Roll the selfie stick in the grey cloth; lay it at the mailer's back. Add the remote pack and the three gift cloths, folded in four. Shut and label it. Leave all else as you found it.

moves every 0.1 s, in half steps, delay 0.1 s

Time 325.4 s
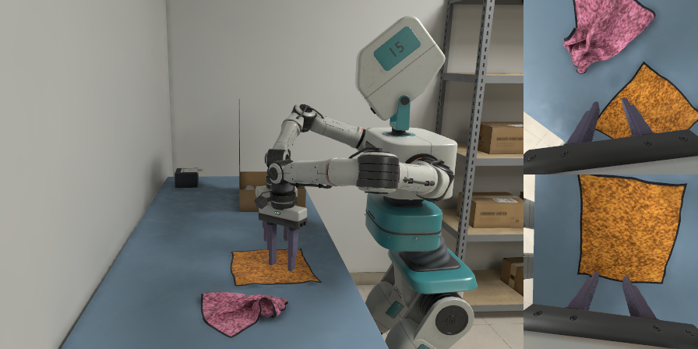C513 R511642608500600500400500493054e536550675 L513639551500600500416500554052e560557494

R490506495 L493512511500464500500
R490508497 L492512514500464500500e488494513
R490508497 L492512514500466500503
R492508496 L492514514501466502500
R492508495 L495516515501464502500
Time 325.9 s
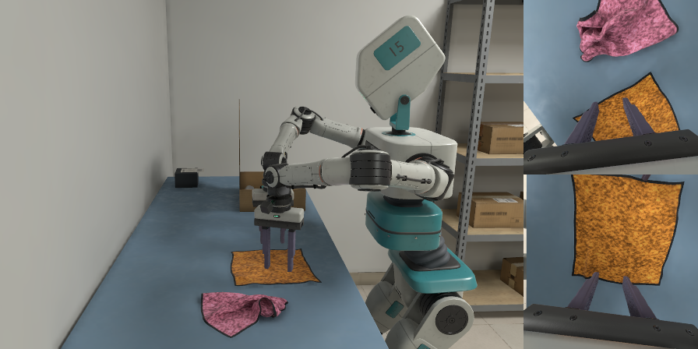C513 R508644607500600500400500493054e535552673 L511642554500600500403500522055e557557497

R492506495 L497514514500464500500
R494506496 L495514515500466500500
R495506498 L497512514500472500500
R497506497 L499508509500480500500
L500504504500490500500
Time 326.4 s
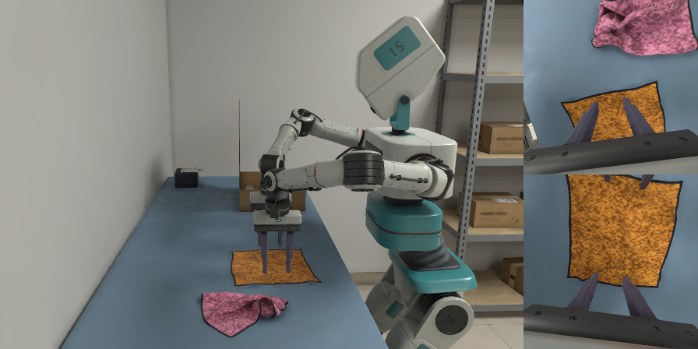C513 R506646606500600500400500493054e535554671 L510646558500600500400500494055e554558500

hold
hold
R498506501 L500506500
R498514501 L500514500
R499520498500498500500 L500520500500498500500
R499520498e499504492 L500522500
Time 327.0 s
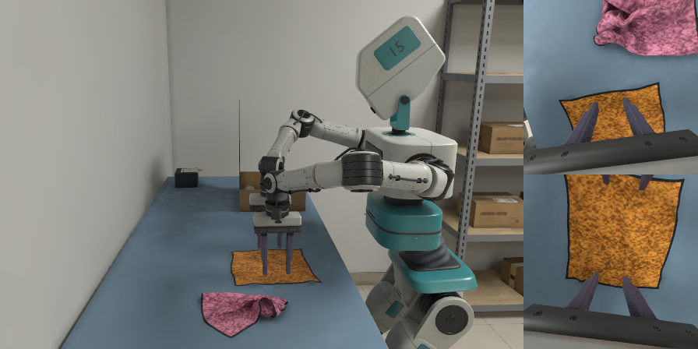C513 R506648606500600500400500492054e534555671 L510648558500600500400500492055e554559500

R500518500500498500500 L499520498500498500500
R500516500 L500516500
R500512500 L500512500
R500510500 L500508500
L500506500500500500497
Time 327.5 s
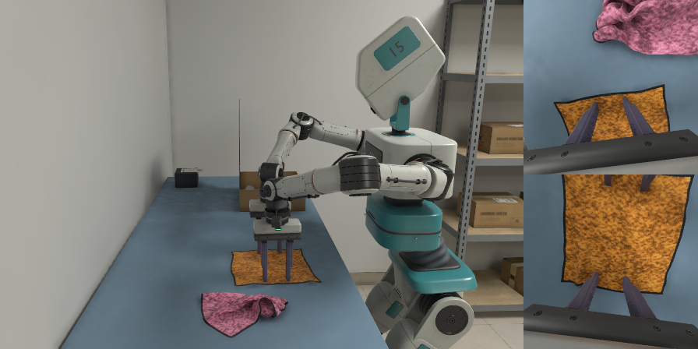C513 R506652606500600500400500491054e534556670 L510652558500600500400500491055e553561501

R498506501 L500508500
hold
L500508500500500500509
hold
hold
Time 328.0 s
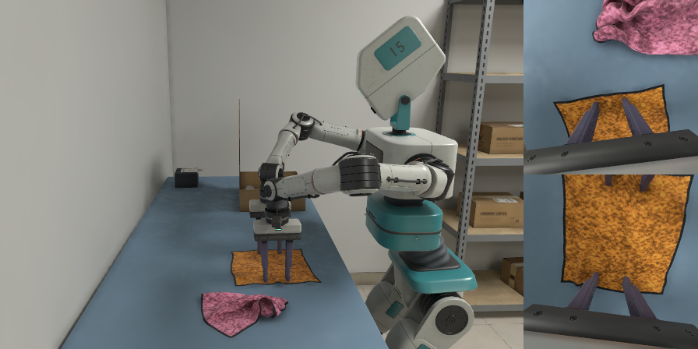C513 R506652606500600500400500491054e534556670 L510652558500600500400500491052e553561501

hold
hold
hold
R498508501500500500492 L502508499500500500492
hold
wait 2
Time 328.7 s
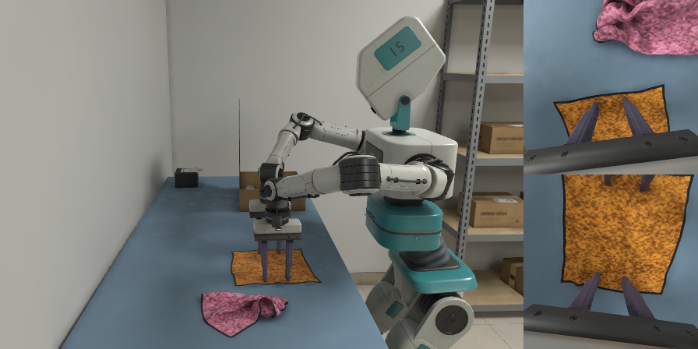C513 R506652606500600500400500491046e534557670 L510652558500600500400500491054e553561501

hold
hold
R501506502500498500492 L499508498502500499492
hold
R498508501500500500500 L499508498500500500500
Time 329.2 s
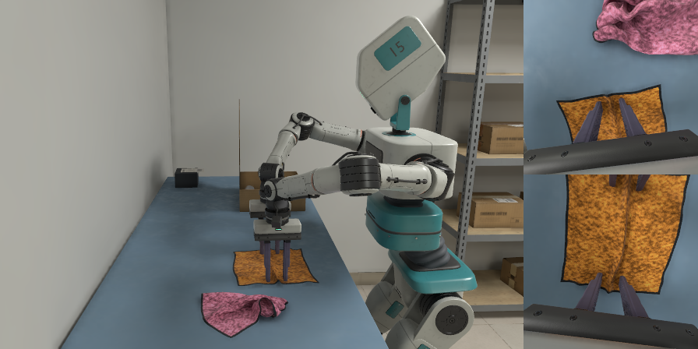C513 R506652606500600500400500490038e534556670 L510652558500600500400500491038e553561501

hold
R500506500500500500492 L499508498500500500492
hold
L502508499500500500503
hold
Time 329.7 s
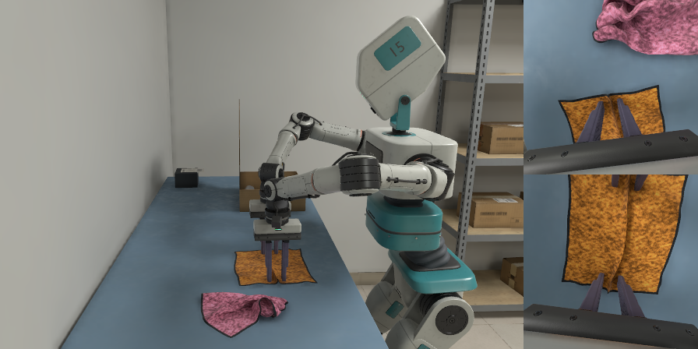C513 R506652606500600500400500491030e534556670 L510652558500600500400500491030e553561501

R498506501500500500493 L499508498500500500494
hold
hold
hold
hold
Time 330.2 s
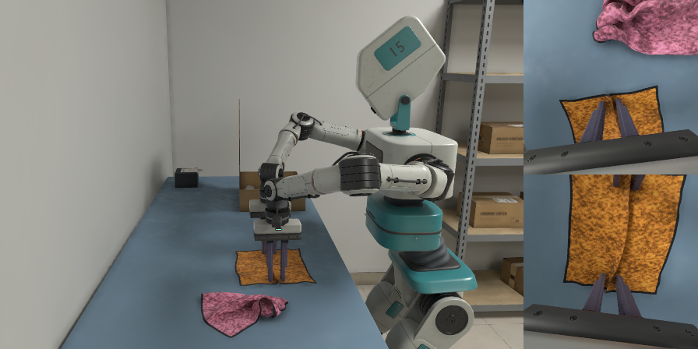C513 R506652606500600500400500491024e534556670 L510652558500600500400500491025e553561501

hold
R501506502500500500492 L502508499500500500492
hold
hold
R498506501
R498506501500500500494 L499506498501500497493
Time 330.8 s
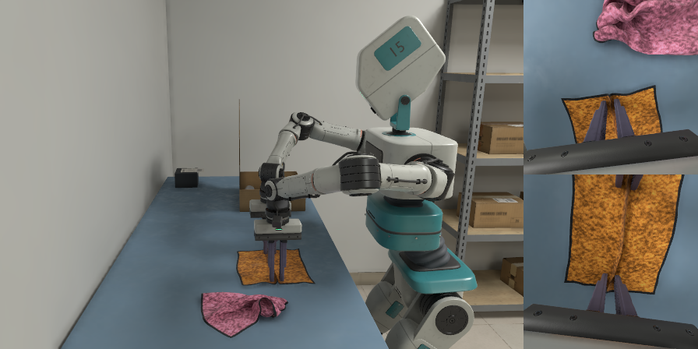C513 R506652606500600500400500491016e534556670 L510652558499600500400499491017e553561501

hold
L500508500500500500500
hold
R498506501500500500496 L500506500500500500496
hold
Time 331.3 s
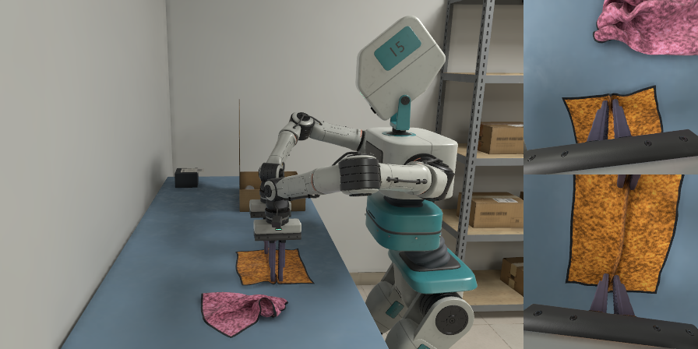C513 R506652606500600500400500491004e534556670 L510652558500600500400500490003e553561501

R501506502500500500497 L500506500500500500497
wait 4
R501504502 L502504499
R501502502 L502502499
R501498502 L500498500e501492502
R500496500 L500496500
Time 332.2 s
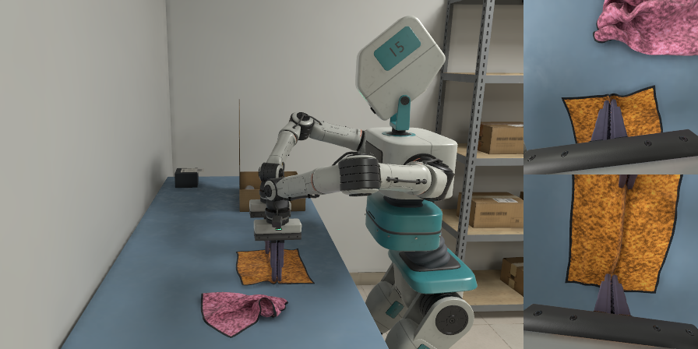C513 R506652606500600500400500491002e534556670 L510652558500600500400500490003e553560501

hold
hold
R500500500
hold
R500496500 L499496498
R498486501 L497486499500502500500
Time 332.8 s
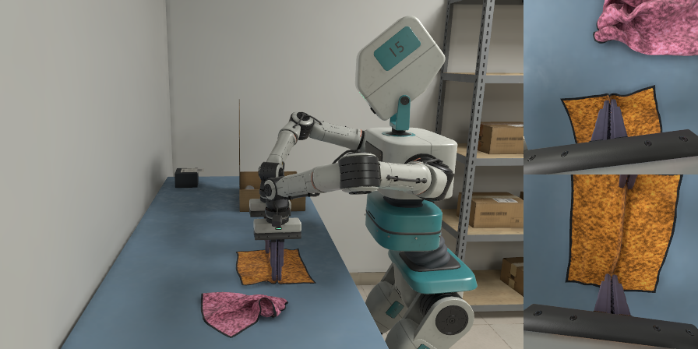C513 R506651606500600500400500491002e534556670 L510651558500600500400500490003e553559501

R496476501500502500500 L494476500
R494466500500504500500 L489466500500504500500
R489462500 L487462499
R487460500500502500500 L485460499500502500500
R485460499500504500500 L482460498500504500500
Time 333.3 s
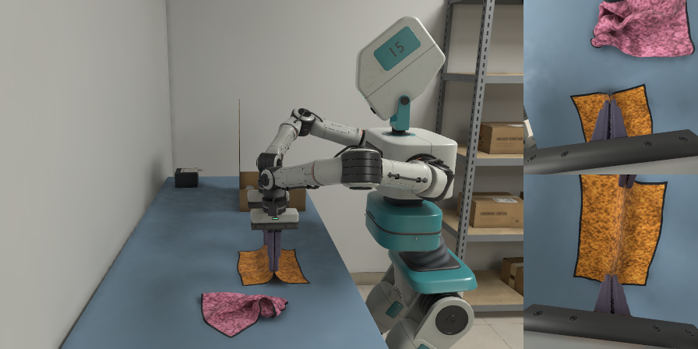C513 R504642606500600500400500493002e535552671 L507642558500600500400500493003e554556501

R483460500 L481460501
R478460499 L474460499
R471460498 L470460498
R465460498 L466460500
R463460499 L463460499
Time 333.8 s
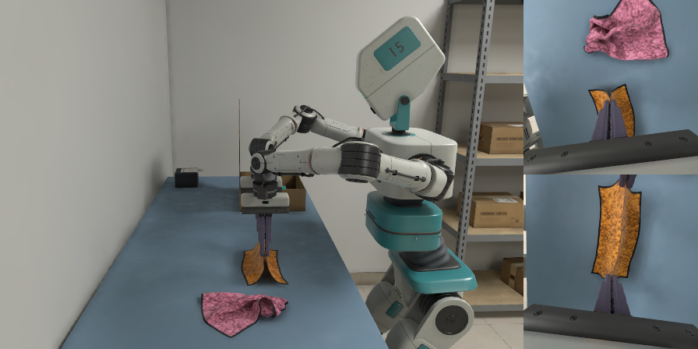C513 R497630606500600500400500494002e536550669 L500630558500600500400500494003e552553505

R463462499 L463462497
R461468499 L463468499
R459474498 L461474499
R458476496 L459476498
R461480497 L461478497
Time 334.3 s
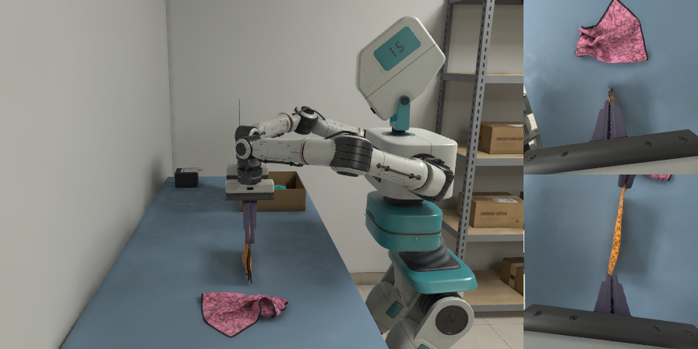C513 R486621605500600500400500494002e536551662 L489622557500600500400500494003e549551511

R468484499 L467484497
R481494501 L480496499
R498508501 L498508501
R513520500 L513518501
R524524502 L523526500
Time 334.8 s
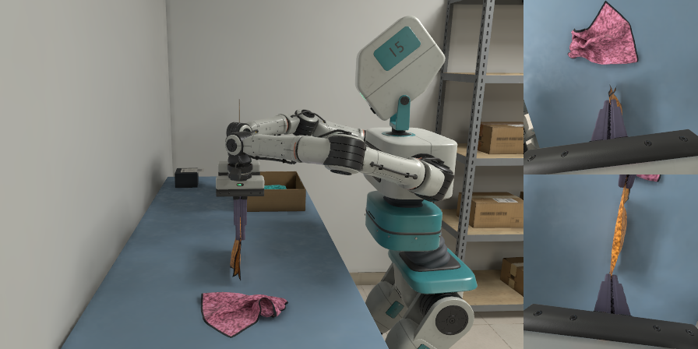C513 R483622605500600500400500494002e536553659 L486621557500600500400500494003e547551513

R529524502 L530526500
R530522502e501486525 L532522501501500502500e516496479
R532520501501500502500 L533520503
R535518502 L535518502501500502500
R535516502499500503500 L534514500501500502500
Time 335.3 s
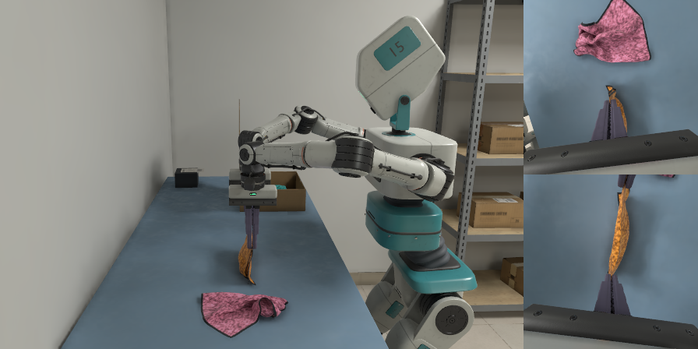C513 R492628606498600500400498494002e536549666 L495628557498600500400498494003e551551507

R535512502500500504500 L535512502500500504500
R535512502500500504500 L537512501500500504500
R537512501500500504500 L536512500500500504500
R535514502500500504500 L532514501500502504500
R532516501500500504500 L531516503
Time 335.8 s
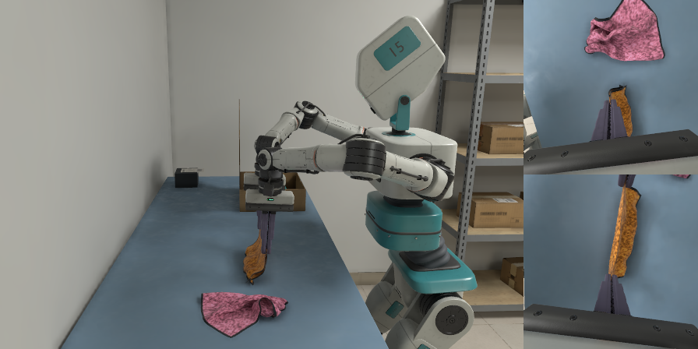C513 R502631606493600500400493494002e537546672 L504631558493600500400493495003e556551501

R530518502 L532520501499500503500
R530522502499500503500 L530522502500500504500
R528524500500500504500 L528524500501500504500
R528526500501500504500 L528526500501500504500
R526526501501500504500 L528526500500500504500
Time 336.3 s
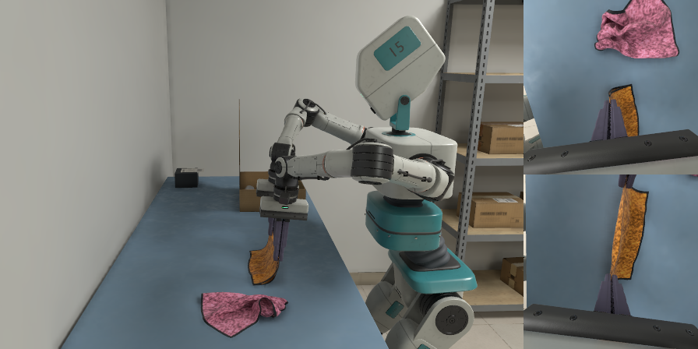C513 R510638606490599500401489494002e538544674 L513638558490599500401490494003e559553496

R526526501500500504500 L526526501500500504500
R524526502 L524526502500500504500
R522528502499500503500 L523528500
R522528501500500504500e503494490 L522528501499500503500
R519526499 L518526502500500504500e501502497
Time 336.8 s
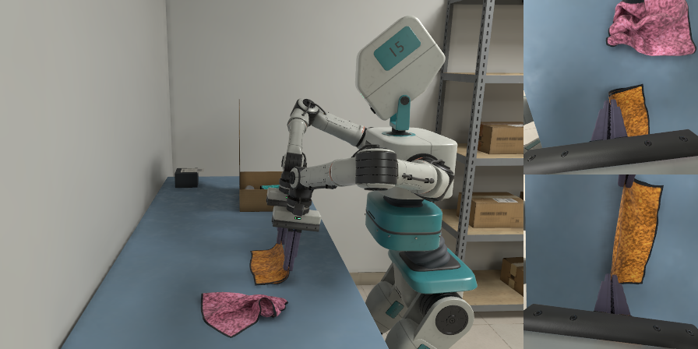C513 R516645607486599499401486494002e538544673 L519645558486599499401486494003e560556494

R515522501501500502500 L515522501
R511520502 L511520500
R509518501 L509518501
R506512500 L506512500
R504506500 L504506500
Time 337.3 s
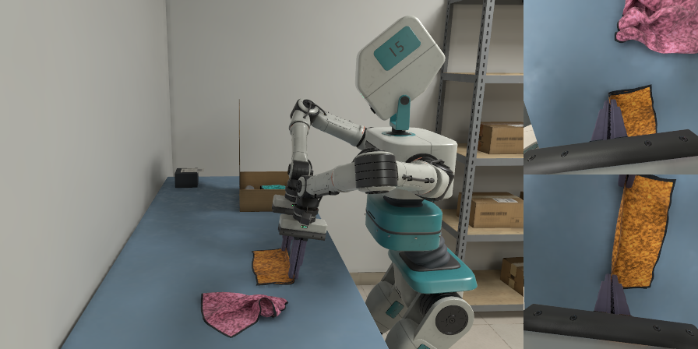C513 R519650607485599499401485494002e538545671 L522650558484599499401484494003e560557494

hold
R500502500 L500502500
hold
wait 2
R500502500
R502504499500500500512 L502502499500500500512
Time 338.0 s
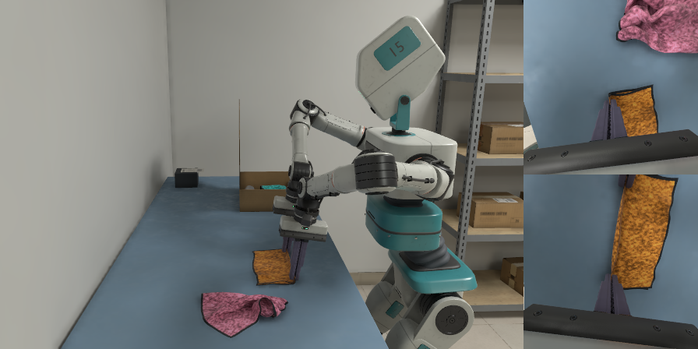C513 R520651607485599499401485494002e538545671 L523651558485599499401485494003e560558494

R502502499 L502502499499500498500
R503500501499500498524 L503502501500500496524
R503498501500500496500 L503500501
R504498500500500494500 L504498500500500496515
R510498498500500494500 L509498501500500494500
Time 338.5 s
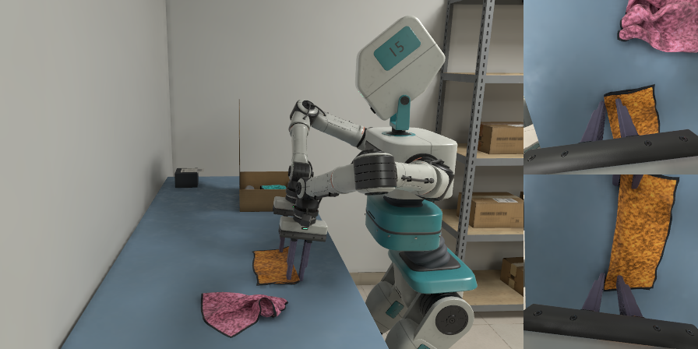C513 R520651607487599499401487494026e537546672 L523651558487599499401487494028e560558494

R513498500501500491500 L513498501501500491500
R515496501501500491500 L517496500501500491500
R518492502501500491500 L517492500501500491500
R518486502501500491500 L515484501501500491500
R513480500499500492500 L511480500499500492500
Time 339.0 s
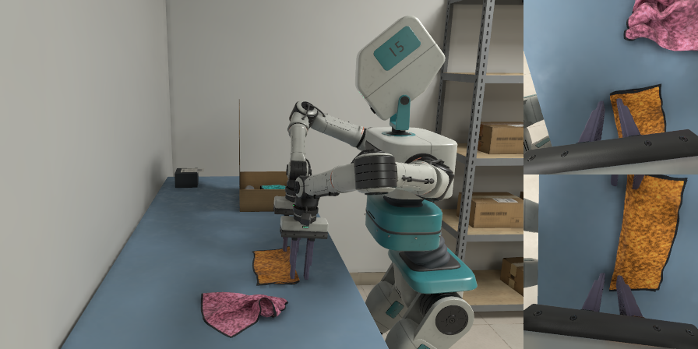C513 R524649607495600500400495494026e537547673 L527650559495600500400495494028e560557494

R506486500 L506488500
R502496499501500497500
L500500500
hold
R500498500500502500505 L499496498502500499505
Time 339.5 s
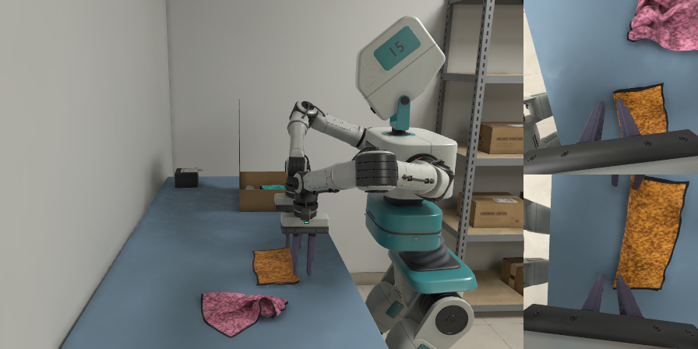C513 R526647607499600500400499494026e537547673 L529647559498600500400498494028e560557494

R497486499500508500500 L497482491501502497500
R494474496500514500510 L491466480499504498513
R493468494499522498500 L483454470499504498500
R492468490499530498503 L476452464501504497505
R491478486499532498500 L472462464499504498500e516488492
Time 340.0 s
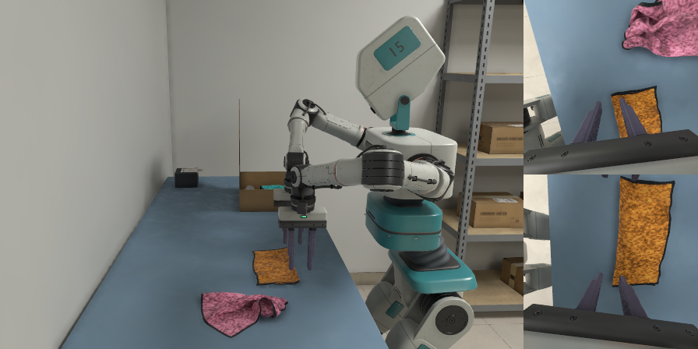C513 R525641606499600500400499508039e538544673 L526639554499600500400499497046e565555490

R490490484499534498503 L470476466499504498505e509490497
R490494484500534500500 L467482469
R489496483500534500503 L463484469500500500504
R488498479500534500500 L462484471498502501500
R488498479500534500503 L462488473498502501505
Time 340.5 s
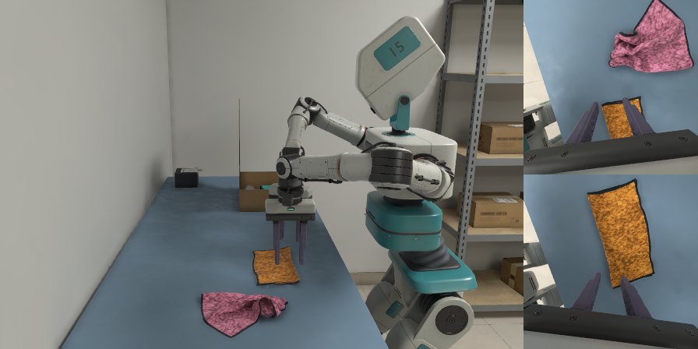C513 R522639601500600500408500540045e539543668 L516632544501600501400501499055e567554490

R489498481500532500500 L461490474
R489498481500532500503 L461492476501502502505
R488500479501534502500e506494470 L460496478
R488500479501534502503e506494470 L460498478498502501504
R490500478500534500500e504500475 L461498480
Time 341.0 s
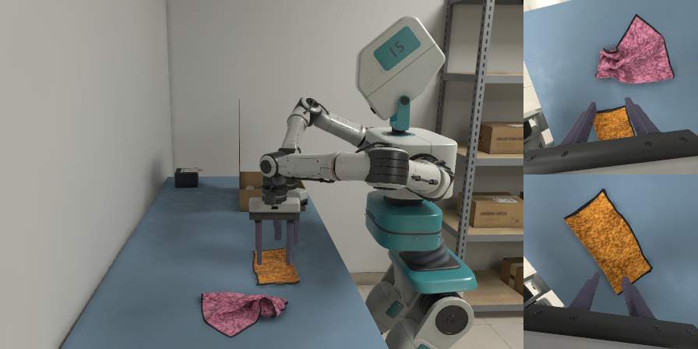C513 R518638595500600500426500567054e540542661 L505630538500600501400500501069e564554492

R491502480500534500500e502502478 L460498483500502500505
R489506481500532500500e502504476 L460500483
R488508479500532500505 L461502482501500502505
R488508479498534501500 L460502485499502503500
R488510479498534501503 L460502485499502503504
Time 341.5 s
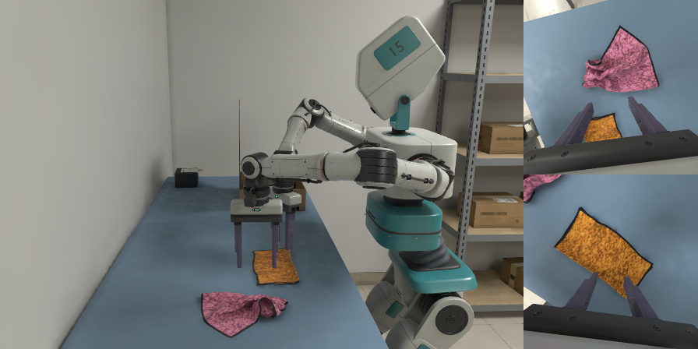C513 R515640590500600500452500587059e540544654 L494630533501600501400501502079e559555496

R488512479500534500500 L459504487
R488514479500532500500 L458506485500502500505
R490516478500532500500e497522480 L459506487
R491516480501532502504e494528483 L460508489
R491512482501526502500e495526487 L468506493
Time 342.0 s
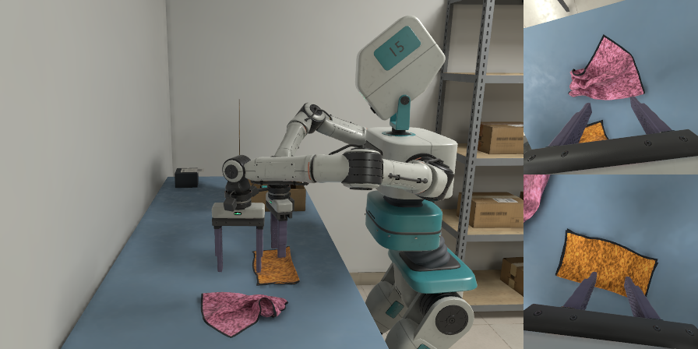C513 R512643584501600500482500598066e539549647 L483632529501600500400501504088e552558503

R493508488500518500500 L477506496
R496506495498510501500 L487502499499502503500
R497502499 L496500500498502501503
L500500500500500500500
hold
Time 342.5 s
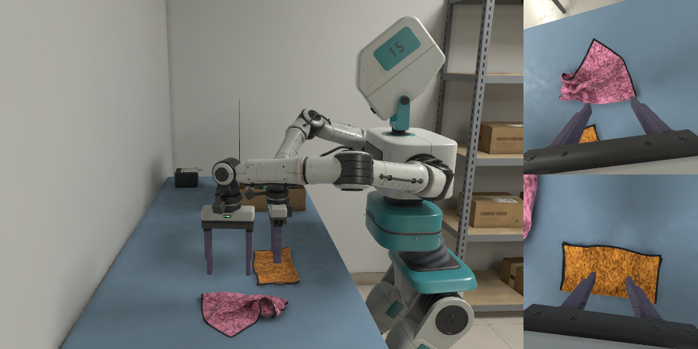C513 R511645582500600500494500600066e539551646 L479632528500600500400500505088e550559505

hold
hold
hold
hold
R500508500
R499514503502498499500
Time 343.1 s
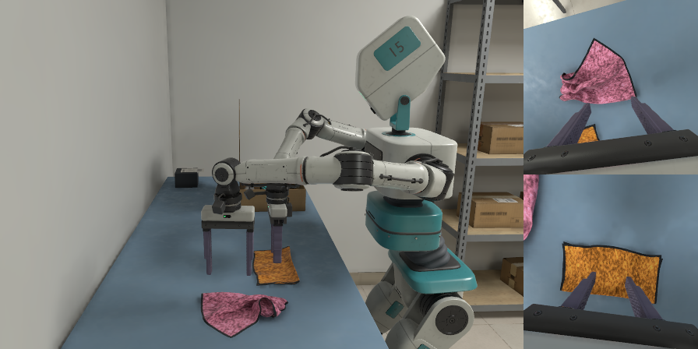C513 R511645581500600500494500600066e539552646 L479633528500600500400500505091e550559505

R499520503502496499500
R498524501500494500500e491524505
R498522501e490526508
R498516501500498500500e493520505
R500512500500498500500
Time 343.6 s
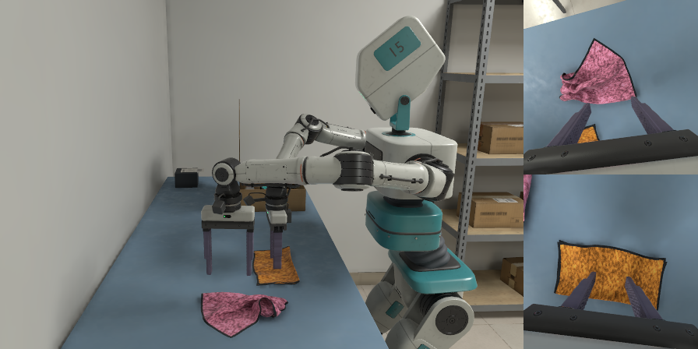C513 R510651582500600500491500600066e537557647 L479633528500600500400500505091e550559505

R502510499
R500508500
hold
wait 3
R500506500500500500490
R500506500500500500490
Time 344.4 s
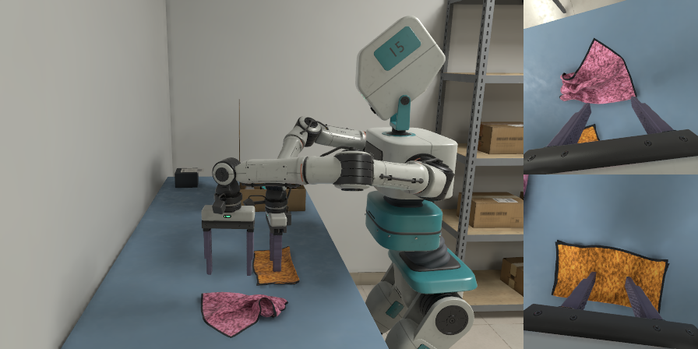C513 R510652582500600500490500600066e537558647 L479633528500600500400500505091e550559505

R500506500500500500490
R500506500500500500496
R500506500500500500503
hold
R501506502500500500492
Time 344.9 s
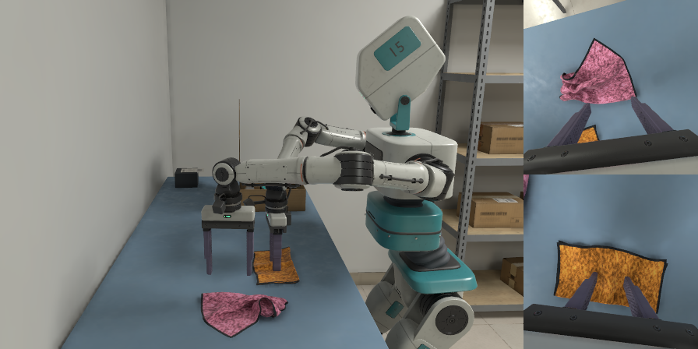C513 R510652582500600500490500600059e537558647 L479633528500600500400500505091e550559505

hold
R502506499500500500491
hold
hold
R501506502499500498503
R501506502501500497496
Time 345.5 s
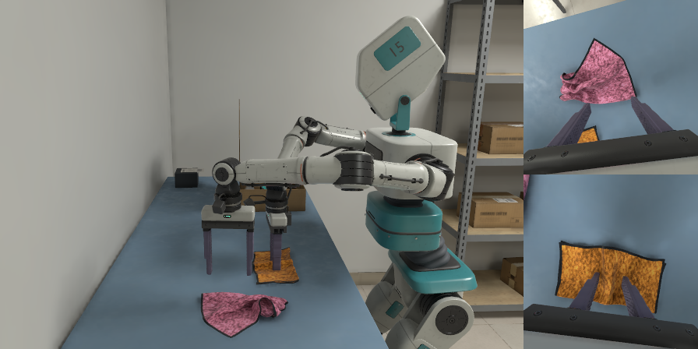C513 R510652582500600500490500600050e537558647 L479633528500600500400500505091e550559505

hold
hold
hold
R502506499500500500491
hold
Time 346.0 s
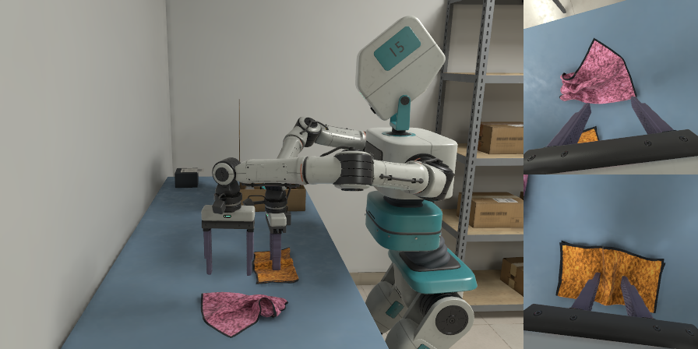C513 R510652582500600500490500600045e537558647 L479633528500600500400500505091e550559505

R501506502500500500496
hold
hold
hold
R502506499500498500492
hold
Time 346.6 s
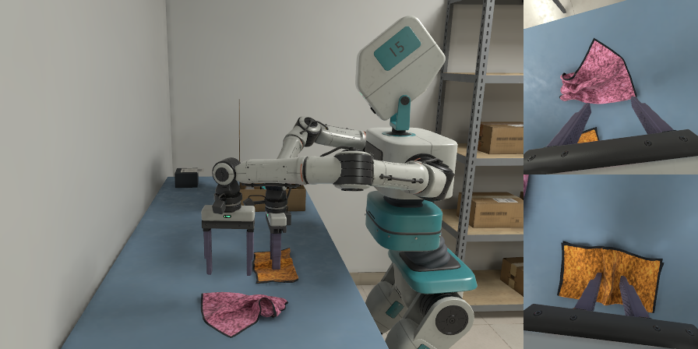C513 R510652582500600500490500599033e537558647 L479633528500600500400500505091e550559505

R502506499500500500503
hold
R502506499500500500495
hold
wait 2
R501506502501500497493
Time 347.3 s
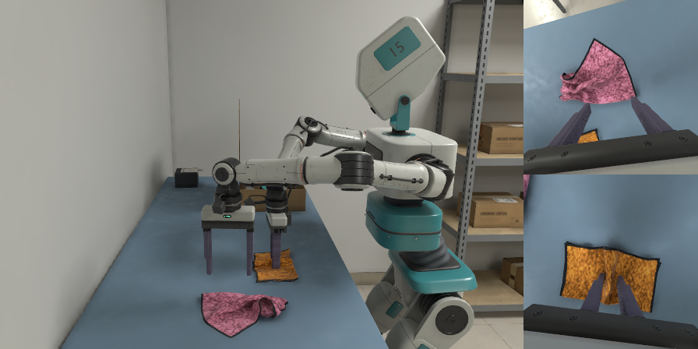C513 R510652582499600500490500599028e537558647 L479633528500600500400500505091e550559505

hold
R502506499500500500500
hold
R502506499500500500494
hold
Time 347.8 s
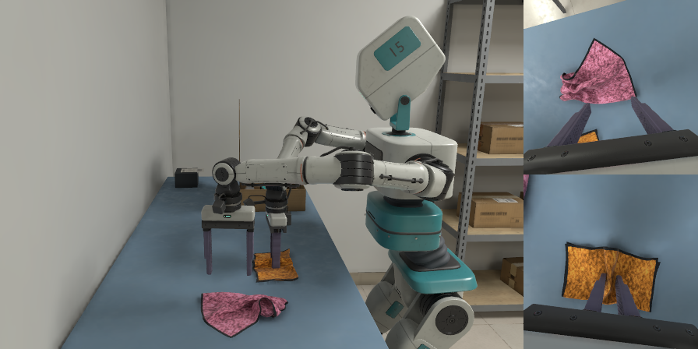C513 R510652582500600500490500600016e537558647 L479632528500600500400500505091e550559505

hold
hold
R502506499500500500493
hold
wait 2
R503506501499500498496
